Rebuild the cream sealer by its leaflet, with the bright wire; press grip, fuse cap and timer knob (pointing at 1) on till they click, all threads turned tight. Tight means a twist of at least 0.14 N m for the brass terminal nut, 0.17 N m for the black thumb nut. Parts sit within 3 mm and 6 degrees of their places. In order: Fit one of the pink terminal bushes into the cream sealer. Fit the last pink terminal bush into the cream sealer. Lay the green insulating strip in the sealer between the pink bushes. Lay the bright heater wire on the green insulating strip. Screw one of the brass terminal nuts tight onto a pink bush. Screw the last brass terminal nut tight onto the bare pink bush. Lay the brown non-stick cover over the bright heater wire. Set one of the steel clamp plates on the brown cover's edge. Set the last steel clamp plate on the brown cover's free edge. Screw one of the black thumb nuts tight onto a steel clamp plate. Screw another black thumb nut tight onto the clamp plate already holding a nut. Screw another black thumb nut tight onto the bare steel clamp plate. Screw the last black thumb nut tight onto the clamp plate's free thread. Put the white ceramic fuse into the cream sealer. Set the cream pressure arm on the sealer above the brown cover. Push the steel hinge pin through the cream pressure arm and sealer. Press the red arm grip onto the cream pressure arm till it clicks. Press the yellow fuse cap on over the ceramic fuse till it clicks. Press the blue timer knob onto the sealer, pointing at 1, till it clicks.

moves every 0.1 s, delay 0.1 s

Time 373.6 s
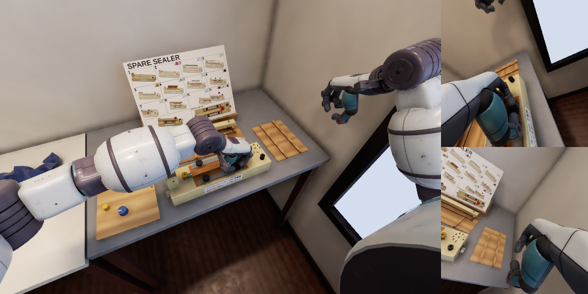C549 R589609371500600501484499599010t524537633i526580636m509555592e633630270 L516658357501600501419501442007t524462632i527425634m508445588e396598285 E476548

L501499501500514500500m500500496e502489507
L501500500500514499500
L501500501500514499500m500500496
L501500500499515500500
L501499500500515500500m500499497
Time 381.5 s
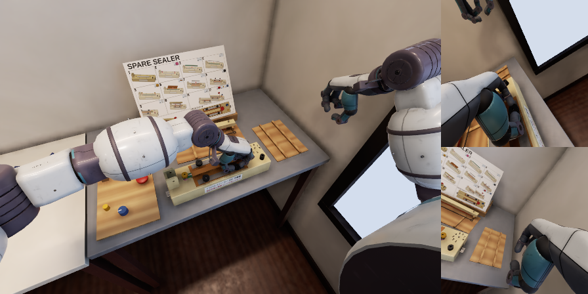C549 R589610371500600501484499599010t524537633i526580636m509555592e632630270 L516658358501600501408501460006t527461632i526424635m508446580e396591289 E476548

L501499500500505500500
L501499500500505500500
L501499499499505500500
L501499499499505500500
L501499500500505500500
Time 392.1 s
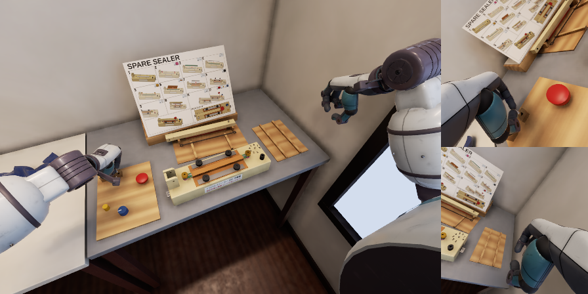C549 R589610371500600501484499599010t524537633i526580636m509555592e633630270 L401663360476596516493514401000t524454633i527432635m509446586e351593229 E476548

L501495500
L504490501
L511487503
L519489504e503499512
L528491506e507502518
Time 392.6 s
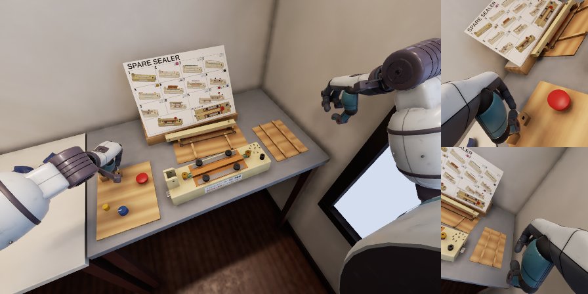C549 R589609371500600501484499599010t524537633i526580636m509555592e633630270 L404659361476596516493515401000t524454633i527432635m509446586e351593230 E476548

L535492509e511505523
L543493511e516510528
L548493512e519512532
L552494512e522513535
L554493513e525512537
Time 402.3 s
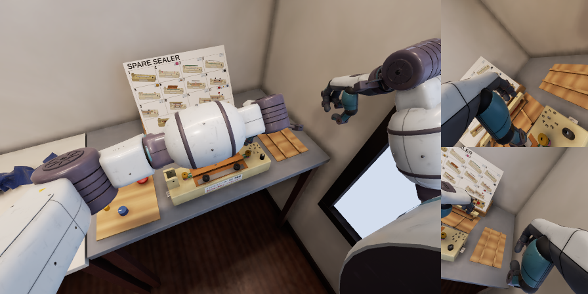C549 R589610371500600501484499599010t524537633i526580636m509555592e633630270 L524634383479596518502519402083t521490653i534386655m509388655e430594302 E476548

L473511521505494496500t500490500i500510500m500511500e485507492
L473510521505494496500t500491500i500510500m500511500e486507492
L474511520506494496500t500492500i500511500m500511500e487508492
L474510521506494496500t500492500i500511500m500511500e488507492
L473510521506494496500t500493500i500511500m500511500e489507492
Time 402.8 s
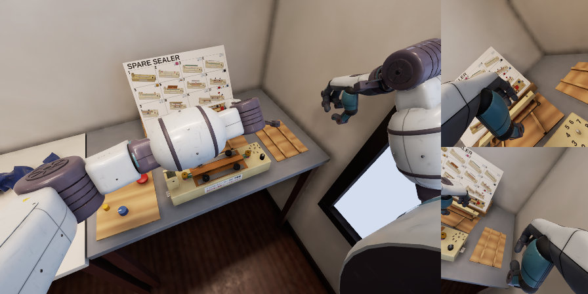C549 R589610371500600501484499599010t524537633i526580636m509555592e633630270 L510639394483595525513527405052t521476653i534402655m509405655e422597299 E476548

L473510521505495497500t500499500i500506500m500505500e489507493
L473511520505495497500t500498500i500506500m500504500e490507493
L473511521505495497500i500502500e492506494
L474510521505495496500t500497499i500502499m500503499e493505494
L474510520505495497500t500498500i500502500m500501500e494505495
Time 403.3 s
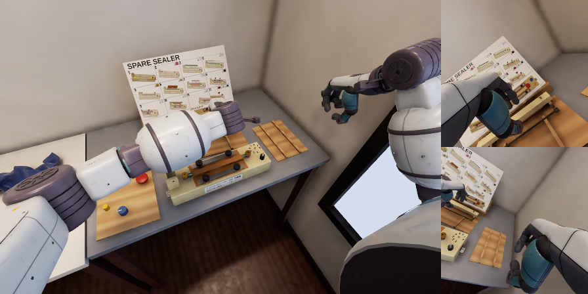C549 R589609371500600501484499599010t524537633i526580636m509555592e633630270 L497644405486594531523533409037t521471653i534413655m509414655e417600295 E476548

L476510519504496498500e494504495
L478508517503497498500m500499500e496503497
L484506513e497501497
L488505509e497500498
L494502505501500500500
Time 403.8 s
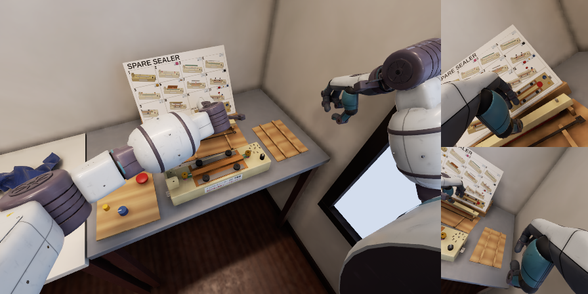C549 R589610371500600501484499599010t524537633i526580636m509555592e633630270 L487649414488593534529536412035t521469653i534414655m509414654e415602293 E476548

hold
hold
hold
hold
L504507502
L507513503500499500500
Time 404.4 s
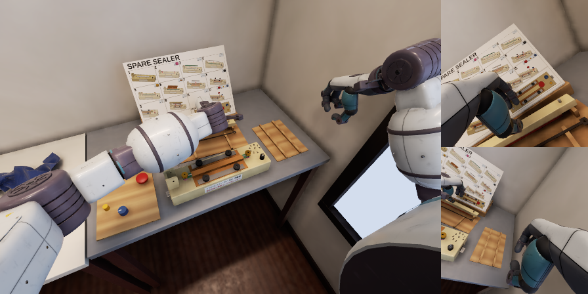C549 R589610371500600501484499599010t524537633i526580636m509555592e633630270 L485649415488593535530537412035t521469653i534414655m509414654e414602293 E476548

L508519502
L505520502
L502519501e506506499
L501517500e504505499
L500512500e502504499
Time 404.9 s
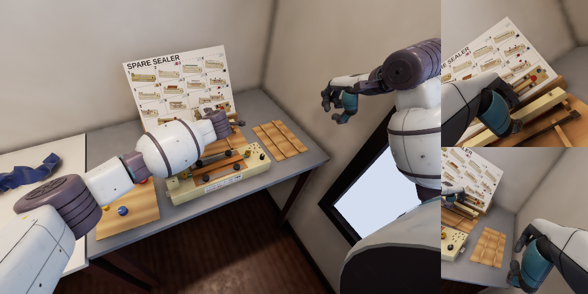C549 R589610371500600501484499599010t524537633i526580636m509555592e633630270 L488658416487593535530537412035t521469653i534414655m509414654e419605293 E476548

L500510500e502504498
L500505500
hold
hold
hold
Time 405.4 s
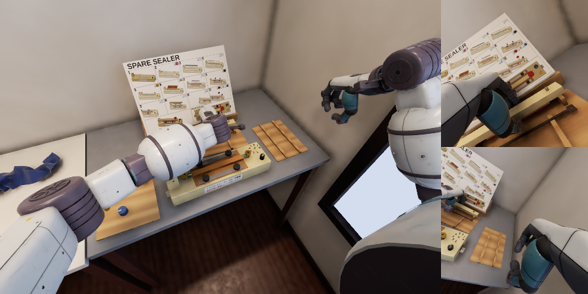C549 R589609371500600501484499599010t524537633i526580636m509555592e633630270 L488661416488593535530537412035t521469653i534414655m509414654e420607292 E476548

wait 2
Lt500496500i500504500m500503500
Lt500495500i500506500m500504500
Lt500495500i500506500m500504500
Lt500499500i500501500m500505500
Lt501493498i499505498m500502499
Lt502479494i498511497m499508497
Lt504466488i498517495m499514494
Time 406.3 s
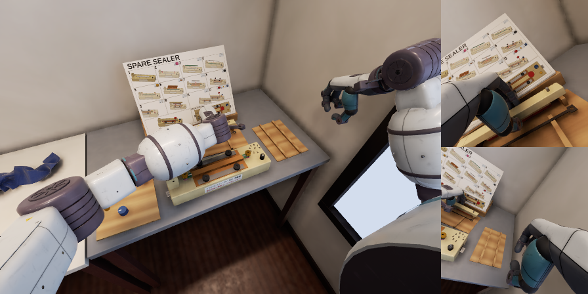C549 R589609371500600501484499599010t524537633i526580636m509555592e633630270 L488661416488593535530537412028t521466654i534419655m509418655e420607292 E476548

Lt504464486i498519494m499516493
L500497501t504464486i498519493m499516493
L500492500i497519494m499516494
L500485500
L501478499
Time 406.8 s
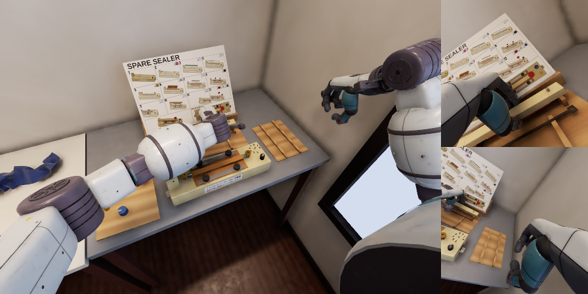C549 R589610371500600501484499599010t524537633i526580636m509555592e633630270 L488660416488593535530537412023t521464653i534421654m509420653e420606292 E476548

L502472494e491490503
L504468486501500500500e488490501
L506469476501499501500e486493498
L509473465502499501500e486499494
L512479455502498501500e487504492
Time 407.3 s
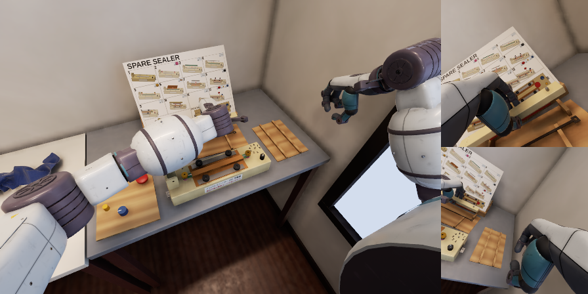C549 R589609371500600501484499599010t524537633i526580636m509555592e633630270 L489647411488592536531538413023t521464653i533421654m509420653e415603293 E476548

L514482449503498502500e489507490
L515482447503498502500e492507491
L515483446503498502500e495507492
L514484446503497502500e497508494
L515484447503497502500e500507496
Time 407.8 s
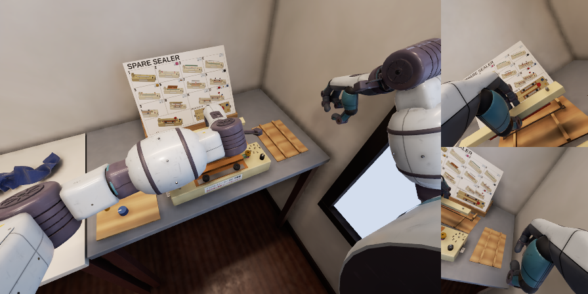C549 R589610371500600501484499599010t524537633i526580636m509555592e632630270 L495637387485590541533544416023t521464653i533421654m509420653e409606288 E476548

L514486450503498502500e503507497
L513487455502498502500e504506498
L511496462e505507498
L509505470500499501500e505509497
L505513481e504509495
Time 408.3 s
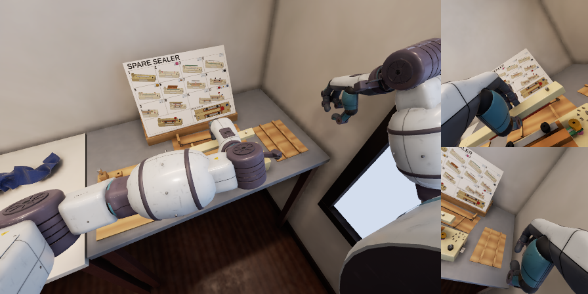C549 R589609371500600501484499599010t524537633i526580636m509555592e633630270 L501631365482587546534549420023t521464653i533421654m509420653e410610286 E476548

L503515491e502508496
L500510498e501504497
L500506499e501502499
hold
hold
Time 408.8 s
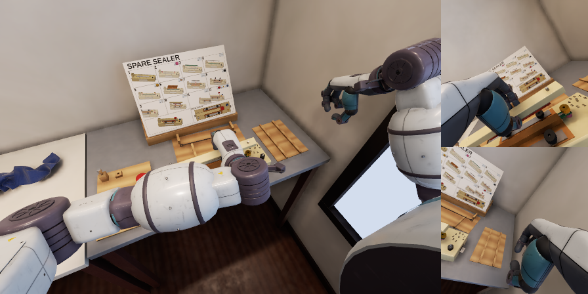C549 R589609371500600501484500599010t524537633i526580636m509555592e633630270 L503636358482587545535549420023t521464653i533421654m509420653e410613284 E476548

L501500499499500501500
L501501500498499502500
L501503500497498503500
L500505499497498502500
L500506499
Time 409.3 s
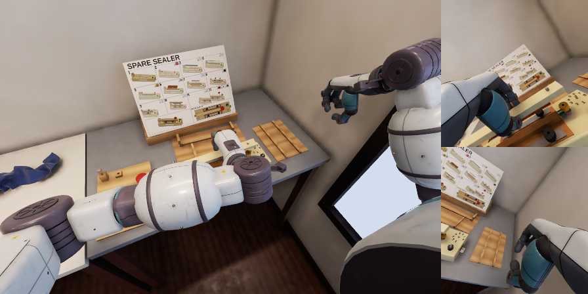C549 R589609371500600501484499599010t524537633i526580636m509555592e633630270 L503637358479588543535548419023t521464653i533421654m509420653e412613285 E476548

L499505500
L500503500
L500501498
L502500496
L502500496
